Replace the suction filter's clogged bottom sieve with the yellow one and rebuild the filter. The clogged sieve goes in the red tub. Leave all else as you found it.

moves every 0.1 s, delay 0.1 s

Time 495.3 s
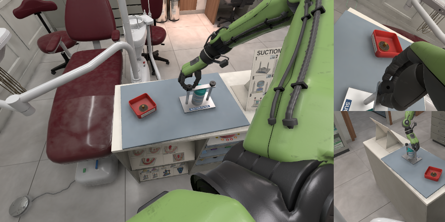C554 R528620373504600493400504508021t515528624i524563625m506564625r490542559e573522329

R499500501i499494498
Rr500501499
R499500501500500500500t501513497i499495499m500496499
Rt501511497i499497499m500497499
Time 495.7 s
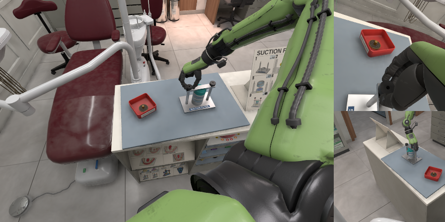C554 R528620373501599488403504522020t514528624i524563625m506564625r490543557e575523328

Rt501510497m500498499
Rt501507498i500498499
Rt500503500i500499500m500499500
R500499500501497500500t500499500i500501500m500501500
R499499499505486499500t500499500i500502500m500502500
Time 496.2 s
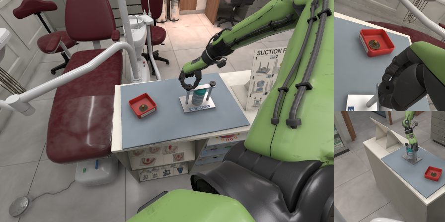C554 R528620373501599488403503523022t515527624i524563625m507564625r490544556e575523328

R499500498510473497500t500498500i500504500m500504500
R499499497511464497500t499497500i500504500m500505500
R500498497510460497500t500495499i500507500m500506500r500498504
R500498498507460498500t500497500r500497506
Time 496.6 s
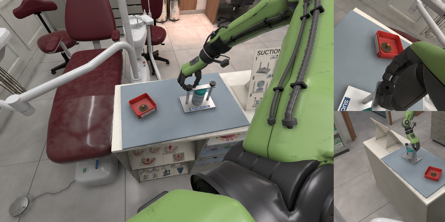C554 R528619372506600501401506489028t515524625i524567625m507568625r490544556e571521330

R500499498504463498500m500502501r500497507
R501500499501465498500r500499505
R501501500499467499500r500500504
R501501501497467501500
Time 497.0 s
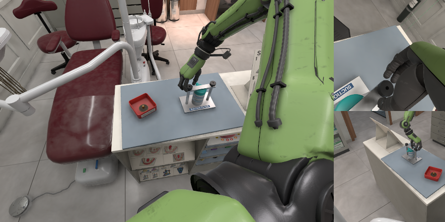C554 R528619372504599511423511437036t514521625i524572625m507572625r490540563e559521335

R501501501497468503500
R501501501498470506500
R501501500498474508500
R501501500499484506500
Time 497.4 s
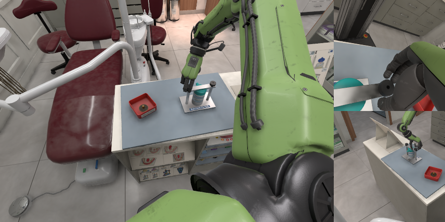C554 R529619372492599507466504406036t515521625i524572625m507572626r490540566e547527339

hold
hold
hold
hold
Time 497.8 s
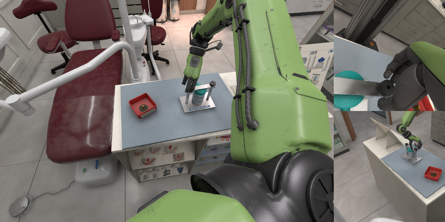C554 R528619372488599505474502403036t515521625i524572625m507572626r490540566e546527340

R500501500
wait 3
R500501500t500506500i500495500m500494500
R500502500
R500503500t500506500i500495500m500494500
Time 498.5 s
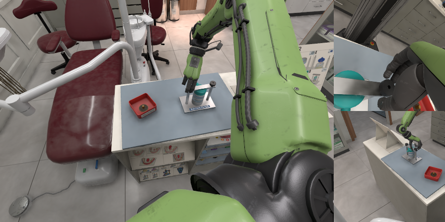C554 R529620372488599506474502403034t515522625i524571625m507570626r490540566e546528340

R500502499500501499500t500502500m500499500
Rt501511497i499495499m499495498r500500499
R500501500500501499500t503524492i498490497m499489496r500500497
R500501500500502499500t504533486i498486495m499484493
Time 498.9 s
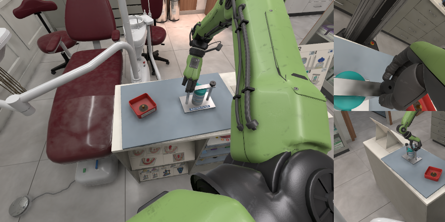C554 R529620372489599506473503404023t515528625i524566625m506565625r490541566e546528340

R499500500500504499500t503526489i499489496m500487494r500500497
R499500499501512496500t503529489i499487496m500484494r500500497
R498500499502522492500t502524491i499490497m500487495
R498500498503529492500t502522492i498492498m499488496r500500497
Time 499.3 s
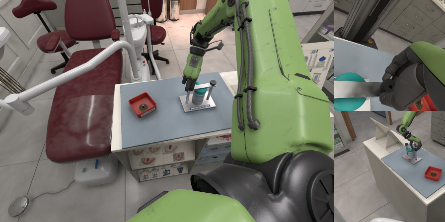C554 R529619372493600507465504406018t515530624i524563624m506564624r490541562e547526339

R499500499504533495500t501516495i499496499m499492498r500501497
R499500499503534499500t501513496i499498499m499494499
R499500500502534501500r500501498
R500501501500535502500r500501498
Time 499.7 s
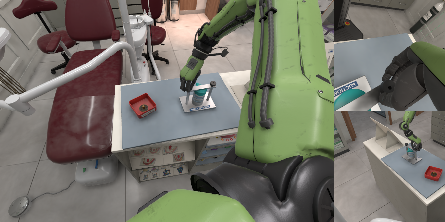C554 R529620372505599511426511433020t515529624i524563624m506564624r490541558e557522335

R499501502497537502500t501516495i499496499
R499501503494538502500t503521494i499494499m500491498r500501499
R499501505491539503500t505522493m500490497
R500501506490535503500m500490498
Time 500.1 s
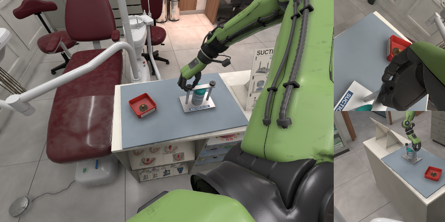C554 R528620372507600503402507481019t511529624i525561624m506565624r490542556e569521331

R500501504490528503500t503516495i498498499m500492498
R500501503494516501500t501514496m500494499
R500501502497506500500t501513496i499498499m500495499
Rt500512496
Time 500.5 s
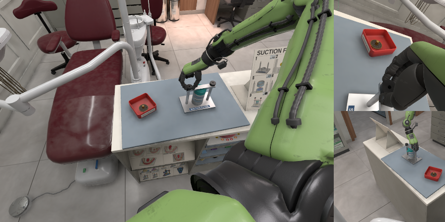C554 R528620373501599488403503522019t515529624i523563625m506564624r490543556e575523329

hold
Rt500510497i500498499m500496499
R500500501500499500500t500504499i500499500m500499500
R500498501501496500500t500499500i500501500m500501500
R500497499505486499500t500498500i500502500m500502500
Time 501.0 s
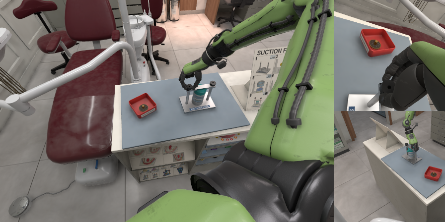C554 R528620372500599488403503522021t516528624i524563625m506564624r490543556e576523328

R500497498509473498500t500497500i500503500m500503500
R500497497511464497500t500496500i500504500m500504500
R499498498511460498500t500495500i500507500m500505500r500498504
R500499498508461498500r500497506
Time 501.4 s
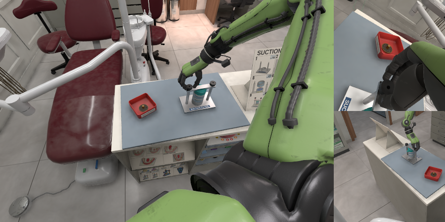C554 R528619372505600501401505487027t516525624i524566625m506567625r490543556e571521330

R500499499504463498500i500503501m500503501r500498508
R500499500501466498500
R500500500498467498500r500500504
R501502500497467501500
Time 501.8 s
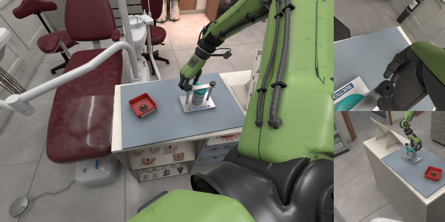C554 R528619372504599511423510437035t516521624i524572625m506572625r490540564e559521334

R501503501497468504500t499500500
R501503501498470506500
R501504501499474508500
R501503501499485505500
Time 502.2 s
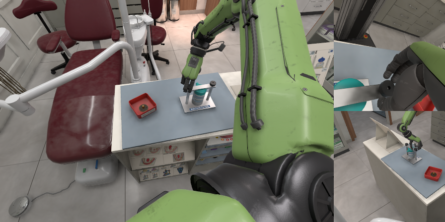C554 R529619372494600507462504408036t515521624i524571626m506572625r490540566e548526339

hold
hold
R499500500500500500500
hold
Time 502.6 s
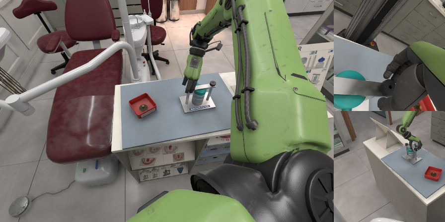C554 R529620372489599505475502403036t515521624i524571626m506572625r490540566e546528340

Rt500504500i500495500m500495500
Rt500505500i500494500
R500501500500501500500t500505500i500494500m500495500
Rt500504500i500496500m500495500
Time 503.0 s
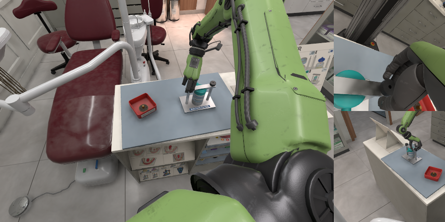C554 R529620372489599505475502403027t515525624i524567626m506568625r490540566e546528340

R500500500500501500500t500504500
Rt501504499i499497499m500497499
R500500500500502499500t501514496i499492497m500493496r500501498
Rt502523492i498488496m500488494r500500497
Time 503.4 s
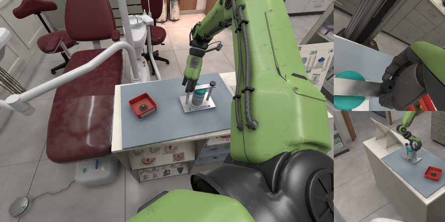C554 R529620372489599506473503404022t515528624i524564625m506566626r490540566e546528340

R499500500501503499500t502521493
R499500500501512496500t502522493i498488497m499486495r500500497
R498499500502522492500t502523492r500500497
R498500500503529493500t504524491m499485494
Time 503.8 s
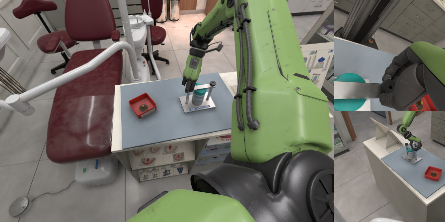C554 R529621372493600507465504406020t514529624i523562625m507566625r490540563e547527339

R498500501504533496500t505520494i499493498m499488496r500500497
R498500501504535498500t505515496i499496499m499490497
R499500501502535501500t504510497i499496498m500493497r500501497
R499499501500536502500t502507498i499497498m500496498
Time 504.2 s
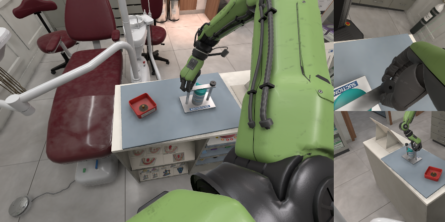C554 R529621372506599511422511438020t515529624i524562626m506565625r490540559e560521334

R499499501497537503500t501504499i500497499m500497499
R499499503494538503500t502506499m500496499r500502499
R499499505491539502500t503511497i498495499m500492497r500501500
R499500505489535503500t504516495i498494498m500489496
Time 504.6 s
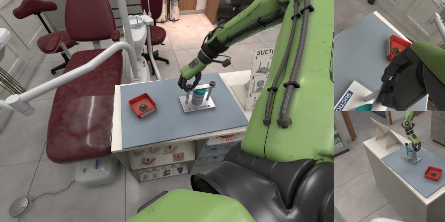C554 R528621372506600503402507481020t514529624i525562625m506567626r490542557e569522331

R500501504490528503500t502511497i499496499m500491497r500501499
R501501504495517502500t501511497i499498499m499492497
R501501503t501512496
R501501502500501499500
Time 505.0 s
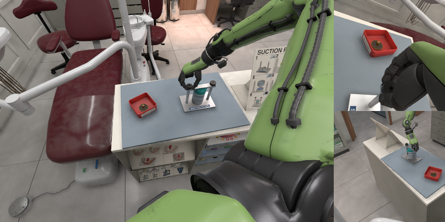C554 R528620372500599488403503522020t516529624i523560625m507567626r490543556e576523329

Rt501514496i500497499m499489496
Rt501518495i500495499m499487495
R501501502t502521493i499493498m499485494
Rt501515496i499496499m499489497
R501499502500500500500t500504499i500499500m499497499
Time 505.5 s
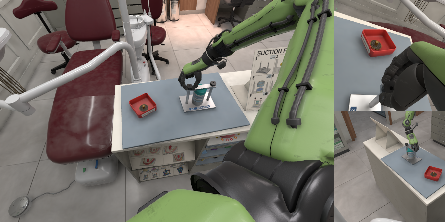C554 R528620372500599488403503522019t516530624i523560625m507567626r490543556e576523328

R501498502501496500500t500499500i500502500m500501500
R500497501505485499500t500497500i500503500m500502500
R500497499510472498500t500496500i500503500m500503500
R500498497512463497500t500495500i500505500m500505500
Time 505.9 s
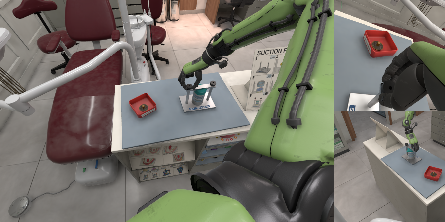C554 R528619372502600493400503507023t516528624i524563625m507569626r490543556e573522329

R500498497511460497500t500495500i500508500m500503499r500498504
R500498498507461498500r500499505
R500499499503463498500t499498500r500499505
R500500500500466498500m499500500r500499506
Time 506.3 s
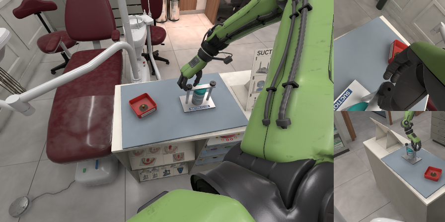C554 R529619372505599509410508458034t516523624i524570625m507572625r490542559e566521332

R500501500499467499500
R500502501498467501500r500499504
R501502501497468504500r500499502
R501504501498470506500
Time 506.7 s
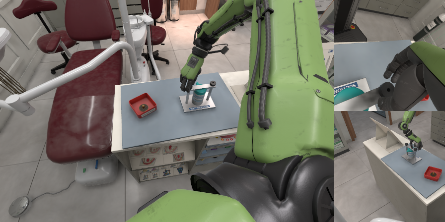C554 R529619372500600510443508418035t515522624i524572625m506572625r490541565e552523337

R501505501499475508500
R501503500499486505500
hold
hold
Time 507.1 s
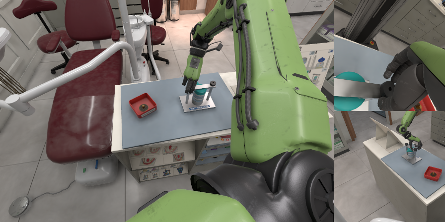C554 R529621372488599505475502403035t515522624i524572625m506572625r490540566e546528340

hold
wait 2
R499500500
hold
hold
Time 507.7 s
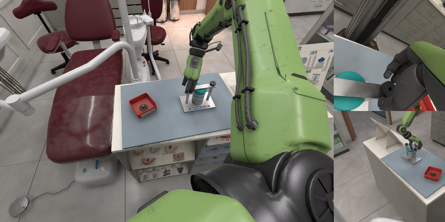C554 R528621372488599506475502403035t515522624i524572625m506572625r490540566e546528340

hold
Rt500504500i500496500m500495500
hold
Ri500496500m500495500
R500500500500501500500t500498500i500496500m500495500
R500500500500502499500t500499500i500498500m500499500
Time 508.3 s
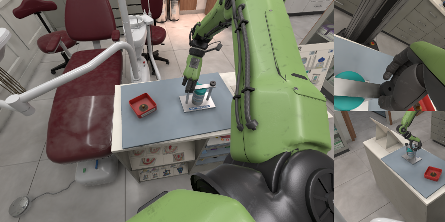C554 R529621372489599506474503403028t515525624i524568625m506567625r490540566e546528340

Rt501512498i499495499m500495498r500500499
R499500500500501499500t503530491i498488496m500488495r500500497
R499500500500503499500t505544479i497480492m499480490
R499500498501512496500t506545476i498480492m499479490r500500497
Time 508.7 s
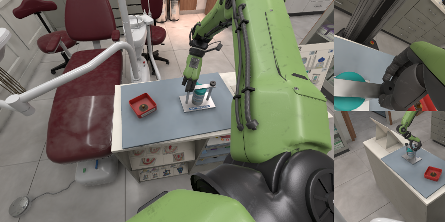C554 R529621372490599506472503404019t516529624i523562624m506563624r490540564e546528339

R498500497502523493500t505543478r500500497
R497499497502529493500t504539481i498482494m499480491
R498500498503533495500t503535484i497487495m498484493r500500497
R499500498503534499500t503529488i498492497m499488495r500501497
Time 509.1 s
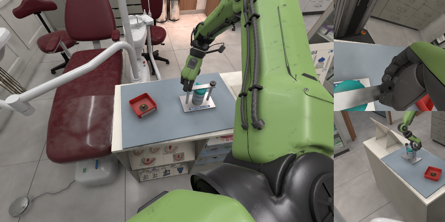C554 R529621372501599510446509416018t515528624i524560624m507562624r490540561e551524338

R499500499502534501500t501521493i499496499m501493498
R500500500499536502500t501514496i500499500m500496499r500501497
R500500500496538503500t501510497i500501500m500497500
R499500501493539503500t501507498i500501500m500497500r500501498
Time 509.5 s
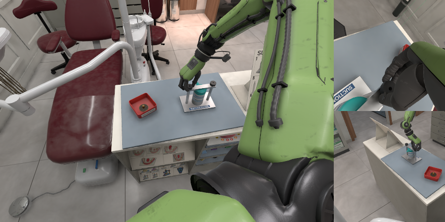C554 R528620372507599510412511454019t515528624i523561625m506564624r490541558e564521333

R499501503490539503500t503505499m500497500r500502499
R499501503489535502500t504509498i499498499m500493498
R500500502490528502500t503515496i499495498m499490496r500500501
R501501502495516502500t504522493i499492498m499487495
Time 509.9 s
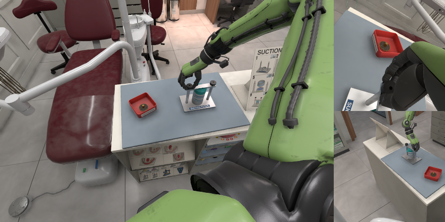C554 R528620372504600493400504508021t514528624i523562624m507566625r490543556e573522329

Rt503524492i499493498
R501501502500501499500t503524491i499493498m499484494r499501499
Rt503522493m498485495
Rt502520493i499495498m498486495
